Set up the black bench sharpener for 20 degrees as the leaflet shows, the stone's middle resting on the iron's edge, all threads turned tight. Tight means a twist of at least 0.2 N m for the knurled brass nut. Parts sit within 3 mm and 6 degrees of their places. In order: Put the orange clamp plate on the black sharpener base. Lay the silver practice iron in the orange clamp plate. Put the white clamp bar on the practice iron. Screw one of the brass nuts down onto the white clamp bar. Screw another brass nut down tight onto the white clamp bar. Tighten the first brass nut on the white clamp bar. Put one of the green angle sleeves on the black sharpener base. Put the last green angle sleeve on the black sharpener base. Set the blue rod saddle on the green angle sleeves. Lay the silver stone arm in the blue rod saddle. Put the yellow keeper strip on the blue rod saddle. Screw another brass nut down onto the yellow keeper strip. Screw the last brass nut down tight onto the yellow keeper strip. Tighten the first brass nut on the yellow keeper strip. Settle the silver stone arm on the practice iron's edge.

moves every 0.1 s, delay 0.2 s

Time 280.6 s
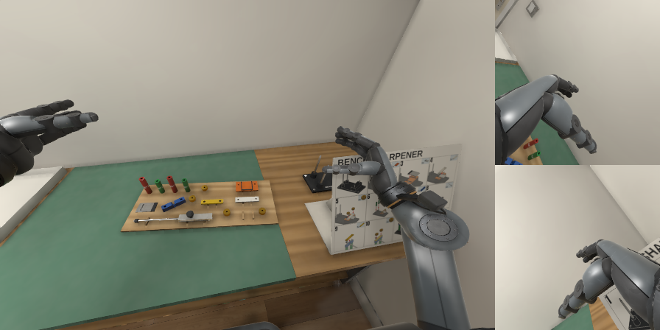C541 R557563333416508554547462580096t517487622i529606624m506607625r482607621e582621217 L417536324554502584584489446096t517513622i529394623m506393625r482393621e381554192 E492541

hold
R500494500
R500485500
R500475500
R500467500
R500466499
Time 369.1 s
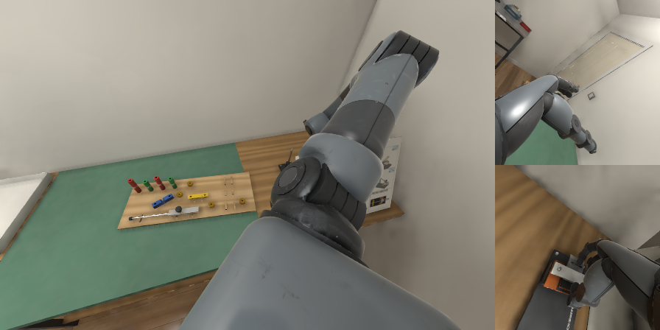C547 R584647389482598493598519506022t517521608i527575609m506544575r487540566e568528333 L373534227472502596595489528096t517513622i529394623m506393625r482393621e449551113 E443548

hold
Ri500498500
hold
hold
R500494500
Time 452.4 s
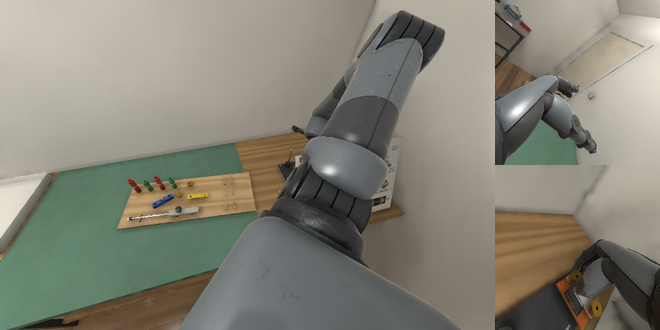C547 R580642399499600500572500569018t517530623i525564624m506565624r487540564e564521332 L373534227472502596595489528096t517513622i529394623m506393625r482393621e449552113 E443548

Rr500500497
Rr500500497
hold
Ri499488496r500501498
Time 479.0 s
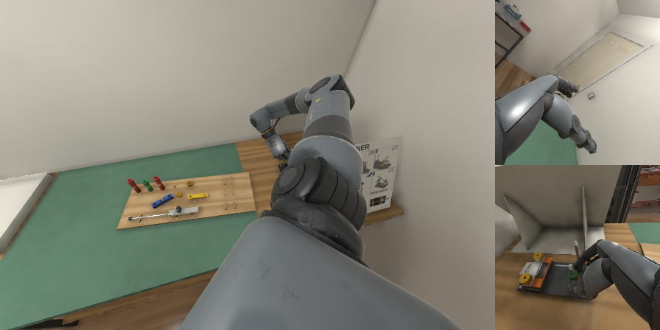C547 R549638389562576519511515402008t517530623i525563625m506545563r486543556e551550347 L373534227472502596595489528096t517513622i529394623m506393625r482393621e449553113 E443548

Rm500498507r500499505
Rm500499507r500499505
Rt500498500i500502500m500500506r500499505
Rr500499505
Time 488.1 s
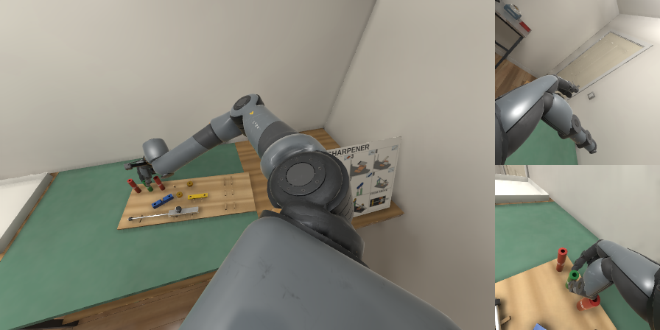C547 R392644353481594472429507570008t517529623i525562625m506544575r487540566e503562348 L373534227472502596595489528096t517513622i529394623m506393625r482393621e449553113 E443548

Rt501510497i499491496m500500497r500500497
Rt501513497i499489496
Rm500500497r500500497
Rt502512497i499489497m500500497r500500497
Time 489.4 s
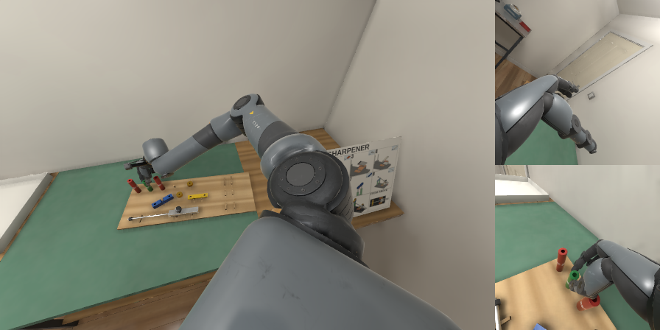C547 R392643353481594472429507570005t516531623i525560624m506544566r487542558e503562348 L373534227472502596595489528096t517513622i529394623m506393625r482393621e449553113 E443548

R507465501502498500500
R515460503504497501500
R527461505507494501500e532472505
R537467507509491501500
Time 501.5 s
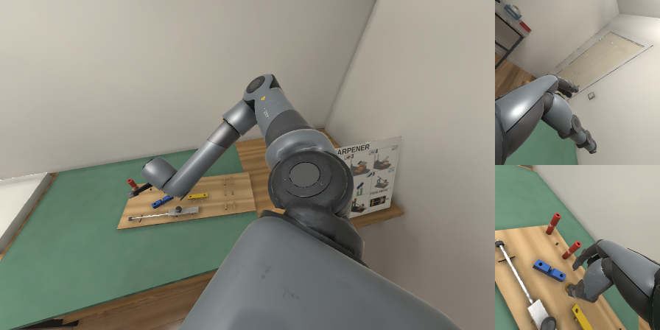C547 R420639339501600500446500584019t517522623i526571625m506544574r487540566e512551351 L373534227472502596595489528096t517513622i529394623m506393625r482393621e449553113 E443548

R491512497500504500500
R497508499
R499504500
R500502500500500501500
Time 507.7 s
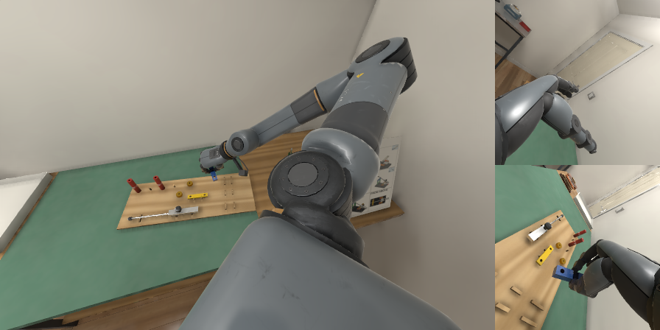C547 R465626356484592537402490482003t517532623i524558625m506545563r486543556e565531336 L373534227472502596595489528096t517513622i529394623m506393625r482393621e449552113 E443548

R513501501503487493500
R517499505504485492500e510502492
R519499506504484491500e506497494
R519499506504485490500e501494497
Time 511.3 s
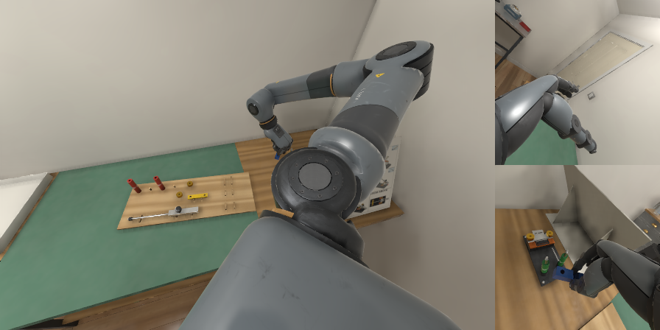C547 R536619377502598521580511441003t516532623i524558625m506545563r486543556e571530331 L373534227472502596595489528096t517513622i529394623m506393625r482393621e449552113 E443548

R519495505494482498500
R518495505494483499500
R518496504494483499500
R516498504495484499500
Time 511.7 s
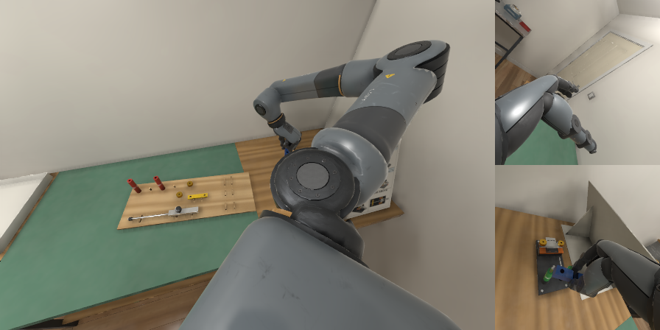C547 R544617380501599511593503464003t517532624i524558625m506545563r486543556e574529328 L373534227472502596595489528096t517513622i529394623m506393625r482393621e449552113 E443548

R514501504495486500500
R511505503496490500500
R506508501498495500500
R503508501500498500500
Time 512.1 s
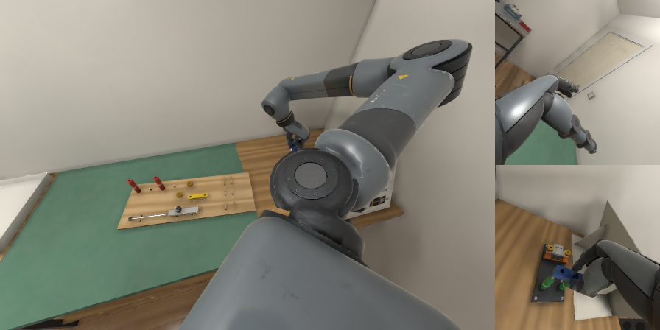C547 R551616381501600503599500487003t517532624i524558625m506545563r486543556e577528324 L373534227472502596595489528096t517513622i529394623m506393625r482393621e449552113 E443548

R501505501500498500500t503514496
R500503500
hold
hold
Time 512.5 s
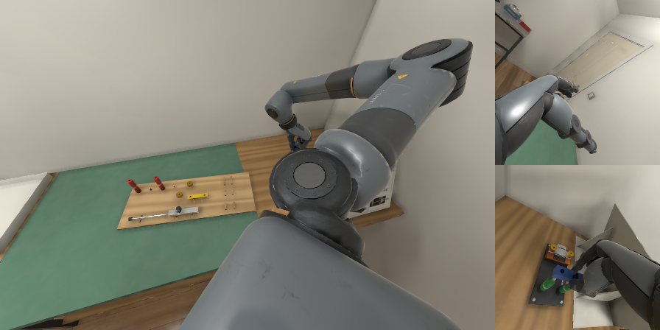C547 R553619382501600501600500493003t517532624i524558625m506545563r486543556e576528324 L373534227472502596595489528096t517513622i529394623m506393625r482393621e449552113 E443548

hold
R501500500
hold
hold
hold
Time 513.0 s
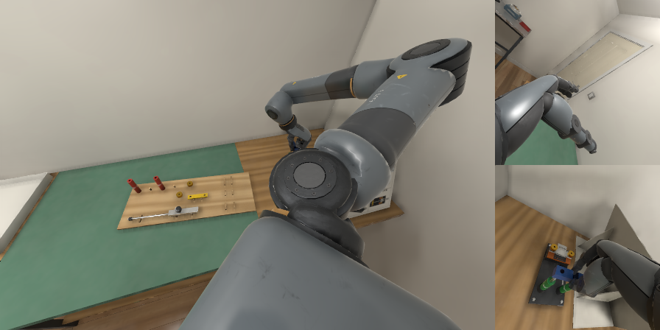C547 R553620382501600501600500493003t517532624i524558625m506545563r486543556e576528324 L373534227472502596595489528096t517513622i529394623m506393625r482393621e449552113 E443548

R500500499
R500501499500499499500e502503499
R500502500500498499500
R500502500
R501502499500498500500
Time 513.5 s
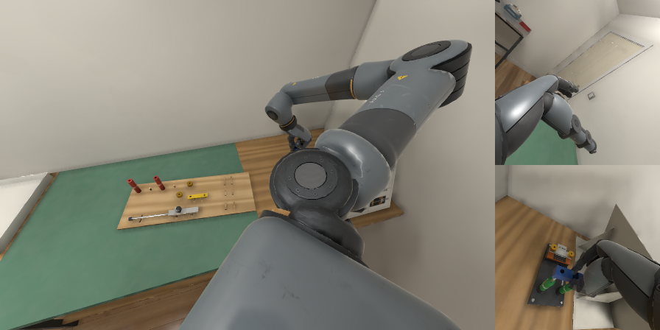C547 R553620381501600501600499494003t517532624i524558625m506545563r486543556e577529324 L373534227472502596595489528096t517513622i529394623m506393625r482393621e449552113 E443548

R501503499500498499500
R501503500
R500502500500499500500
R500503500500498500500
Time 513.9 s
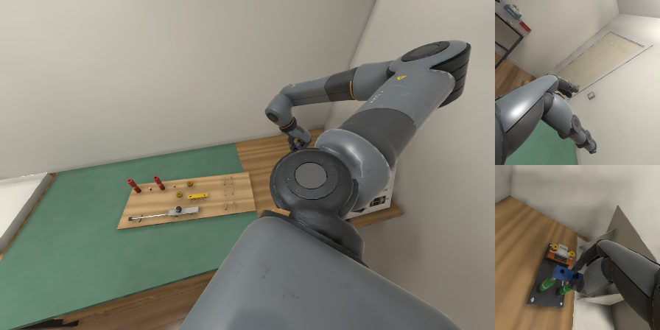C547 R553621381502600501600498497003t517532624i524558625m506545563r486543556e577529324 L373534227472502596595489528096t517513622i529394623m506393625r482393621e449552113 E443548

R501504499
R500505499
R500505500
R500505500
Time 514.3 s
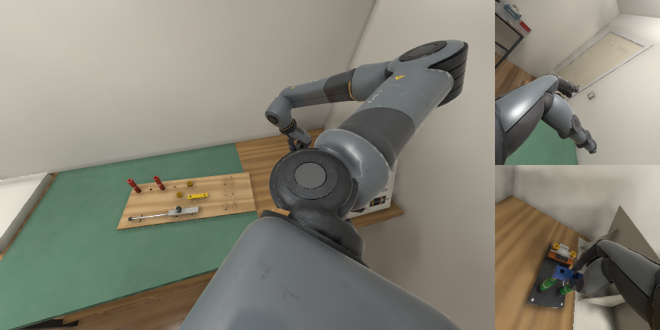C547 R554623381502600501600498499003t517532624i524558625m506545563r486543556e576529325 L373534227472502596595489528096t517513622i529394623m506393625r482393621e449552113 E443548

R500505500
R500505500
R500505500
R500505500
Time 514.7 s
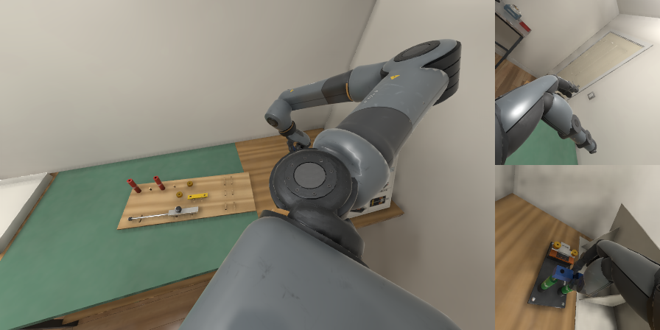C547 R554625381502600501600498499003t517532624i524558625m506545563r486543556e575529326 L373534227472502596595489528096t517513622i529394623m506393625r482393621e449552113 E443548

R501505500
R501505500
R500505500
R500505500
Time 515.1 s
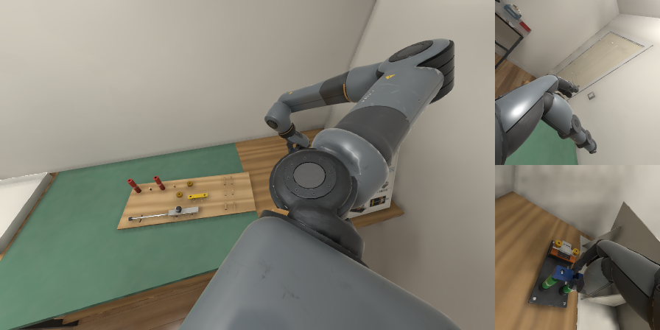C547 R554628381502600501600498499003t517532624i524558625m506545563r486543556e574529327 L373534227472502596595489528096t517513622i529394623m506393625r482393621e449552113 E443548

R501505500
R501505500
R501505500
R501504500
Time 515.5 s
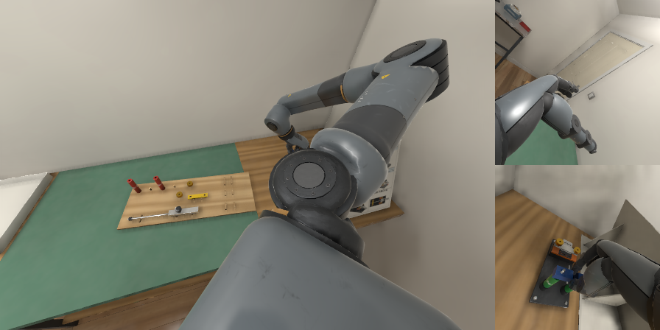C547 R554630381502600501600498499003t517532624i524558625m506545563r486543556e573529328 L373534227472502596595489528096t517513622i529394623m506393625r482393621e449552113 E443548

hold
R500500500
hold
hold
hold
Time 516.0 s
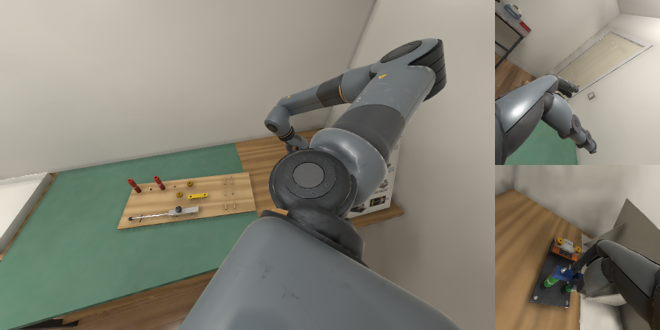C547 R554631382502600501600498499003t517532624i524558625m506545563r486543556e573529329 L373534227472502596595489528096t517513622i529394623m506393625r482393621e449552113 E443548

R501500500t502514496i499487495
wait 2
Rt501508498i499493497
Rt500501500i500499500
Rt500499500i500501500
Rt500499500i500502500
Rt500498500i500502500
Rt501498500i500503500
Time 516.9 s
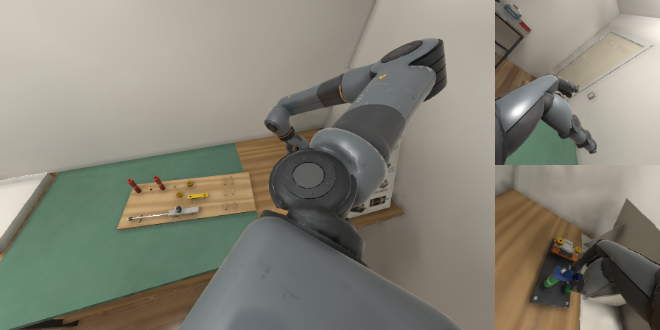C547 R554631381502600501600498499006t516530624i525559625m506545563r486543556e573529329 L373534227472502596595489528096t517513622i529394623m506393625r482393621e449552113 E443548

Rt501493499i501508500m500499504r500499503
Rt501488499i501513500m500499507r500499505
Rt500492500m500498507r500499505
Rt500496500m500500506r500499505
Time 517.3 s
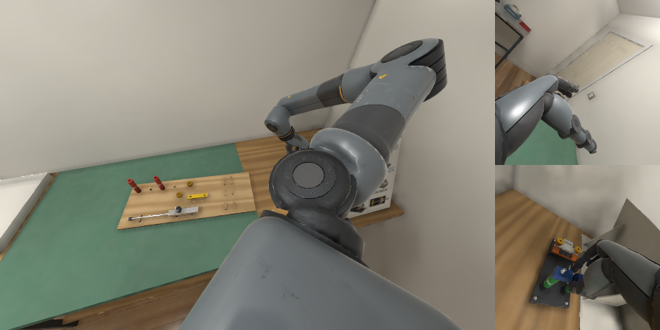C547 R554631381502600501600498499013t517525624i525565625m506544566r487542558e573529329 L373534227472502596595489528096t517513622i529394623m506393625r482393621e449552113 E443548

Rm500500505r500499505
Rt500501500r500499504
Rr500499503
hold
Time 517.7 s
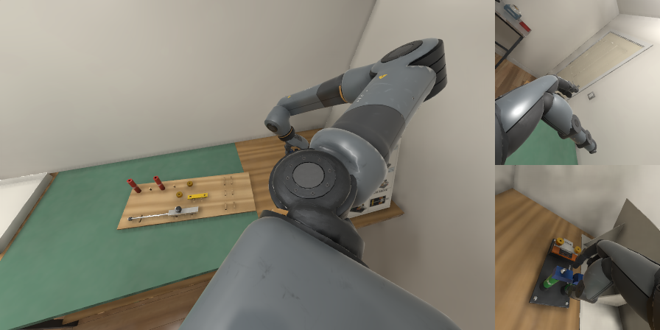C547 R554631381502600501600498499023t517519624i526573625m506543573r487541564e573529329 L373534227472502596595489528096t517513622i529394623m506393625r482393621e449552113 E443548

hold
R500499500
R500498500
R500497500
R499493500
R499485499
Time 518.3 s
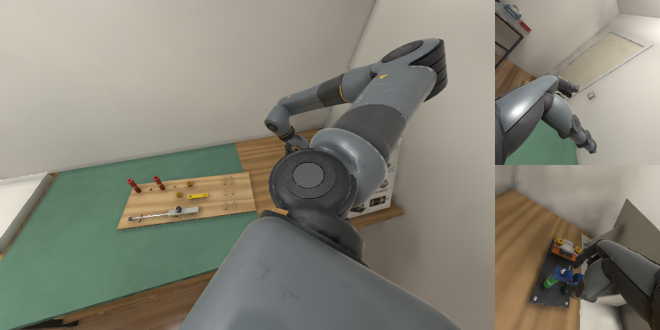C547 R554630381502600501600498499023t517519624i526574625m506543574r487540567e573529329 L373534227472502596595489528096t517513622i529394623m506393625r482393621e449552113 E443548

R495479497502501501500
R487476492506503501500
R479479488510506502500
R472489485513507503500
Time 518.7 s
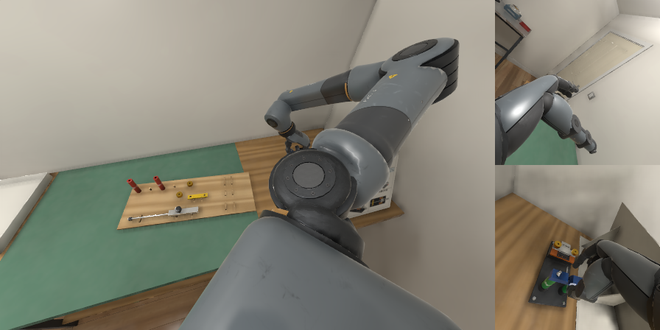C547 R553625381502600502600498498023t517520624i526574625m506543574r487540567e575528325 L373534227472502596595489528096t517513622i529394623m506393625r482393621e449552113 E443548

R468498483515508503500e501504501
R466503482515508504500
R466505482515508505500
R467506482515508505500
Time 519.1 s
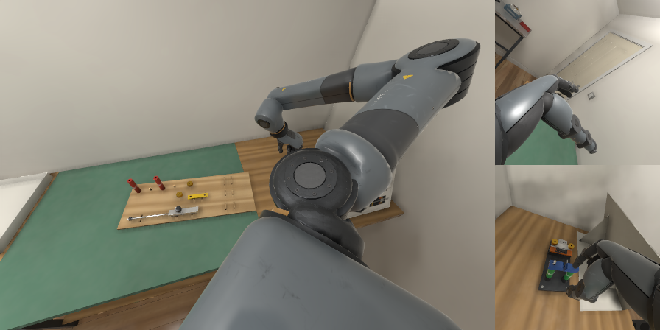C547 R541619375499598521599504488023t517520624i526574625m506543574r487540567e577529323 L373534227472502596595489528096t517513622i529394623m506393625r482393621e449552113 E443548

R465505481514508507500
R461505479512509509500
R457504478510509510500
R455503478505509512500
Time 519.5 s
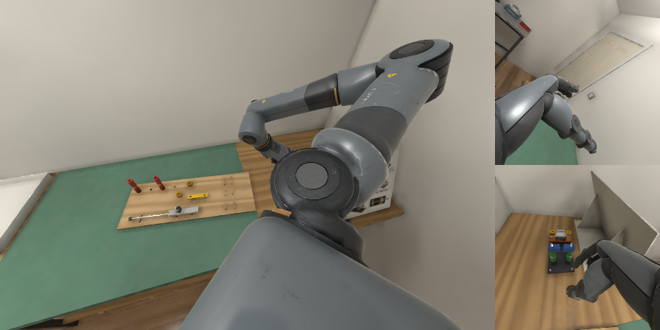C547 R526621367494590543596517479023t517520624i526574625m506543574r487540567e572529329 L373534227472502596595489528096t517513622i529394623m506393625r482393621e449552113 E443548

R454502478501508514500
R454501478497508515500
R455500478494507515500
R455499480493507515500
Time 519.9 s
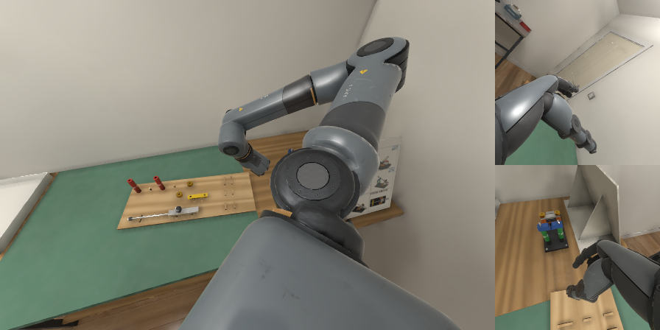C547 R506622358485584553588536469023t517520624i526574625m506543574r487540567e562530338 L373534227472502596595489528096t517513622i529394623m506393625r482393621e449552113 E443548

R454500480492507515500
R454501479492507514500e477499511
R454502479491508511500e471500512
R452503480491509507500e460501513
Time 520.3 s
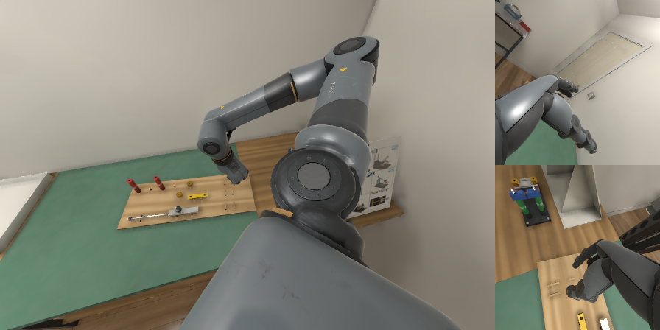C547 R485622347472584547574550455023t517520624i526574625m506543574r487540567e552531343 L373534227472502596595489528096t517513622i529394623m506393625r482393621e449552113 E443548

R454506481491509501500
R457508483491510494500
R460510485491510490500
R463510486492509488500
